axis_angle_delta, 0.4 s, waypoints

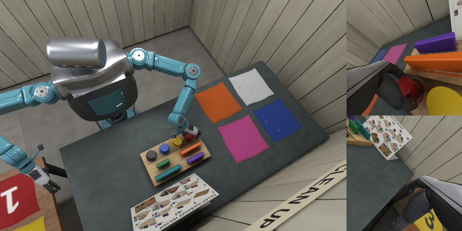R 399 -406 975, 0 0 -100, 99 17 1, 96, tips 15 -12 123, 21 106 124, 4 106 125. L 499 364 861, 0 0 -100, -58 -81 0, 64, tips 15 -7 124, 21 -86 125, 4 -86 125. Base. Camera 761 25 2016, -34 24 -91, 48 88 6

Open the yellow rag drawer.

right position: 0.1 0.6 0.0; rotation: 0.04 -0.01 -1.00 0.3; gripper: 9.4; thumb: 0.0 0.8 0.2; index: 0.0 -0.5 0.1; middle: 0.0 -0.4 0.0
left position: -0.1 0.0 3.9; rotation: 0.21 -0.23 -0.95 1.0; gripper: 6.3; thumb: 0.0 -0.1 0.0; index: 0.0 0.0 0.0; middle: 0.0 0.0 0.0
base: 0.0 0.0 0.0
